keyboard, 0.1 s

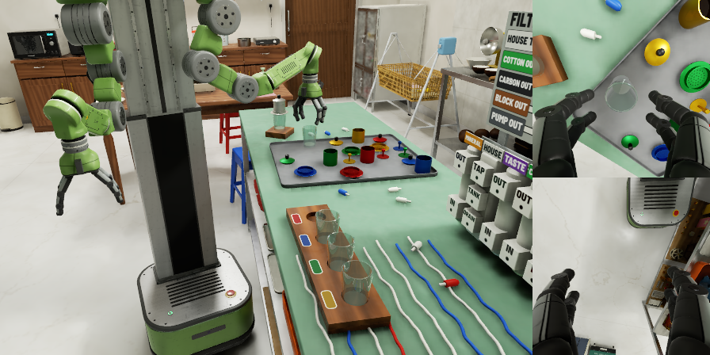R -491 477 914, 0 100 0, 92 0 40, 126, tips 18 -74 147, 18 74 147, -18 74 147, -18 -74 147. L 158 459 1534, 0 100 0, 76 0 -66, 76, tips 19 46 147, 18 -46 146, -18 -46 146, -18 46 146. Base. Camera 579, -2 42 91, 100 4 0

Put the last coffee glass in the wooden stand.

L> f6 x7 thumb 0 -6 0 index 0 7 0 middle 0 7 0 ring 0 -6 0
